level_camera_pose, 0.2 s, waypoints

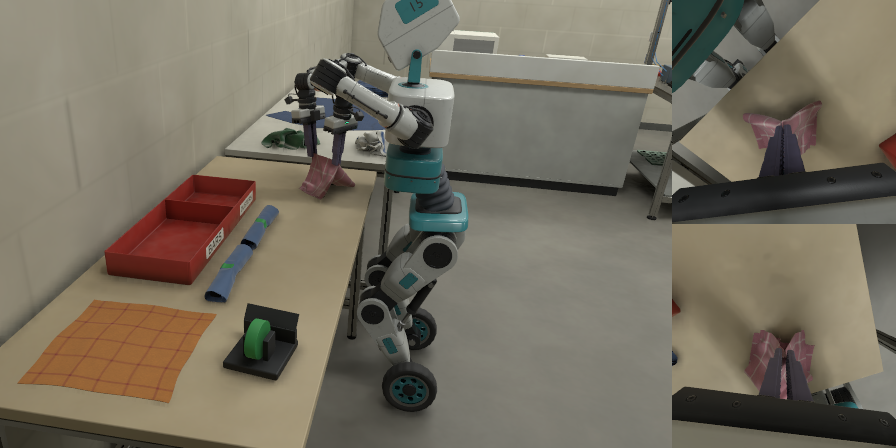R -56 649 2027, 13 98 -12, 67 0 74, 9. L 34 648 1943, -7 100 6, -67 0 -75, 2. Base. Camera 770, 2 42 91, 100 -5 0
R486662757513598488567500574009 L508662736493600506433500425002 B500500500

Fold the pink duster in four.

R486655757512599490567500574007 L508655736494600506433500425000
